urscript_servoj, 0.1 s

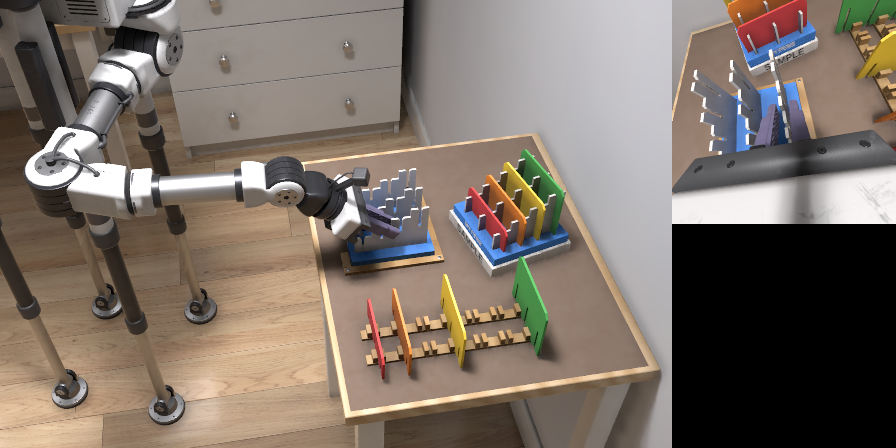R joints 102 86 -94 117 -92 36 -4, 723 -242 869, 75 24 -62, 31 -95 0, 16. Torso joints 572. Base. Camera 813 -1211 1881, -13 68 -72, 99 16 -3
servoj([1.7764, 1.5047, -1.6478, 2.0439, -1.6118, 0.6331, -0.0663])
rq_move(218)
set_torso([0.572])
set_base([0.000, 0.000, 0.0000])

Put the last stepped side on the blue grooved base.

servoj([1.7766, 1.5041, -1.6475, 2.0442, -1.6124, 0.6318, -0.0663])
rq_move(190)
set_base([0.000, 0.000, 0.0001])
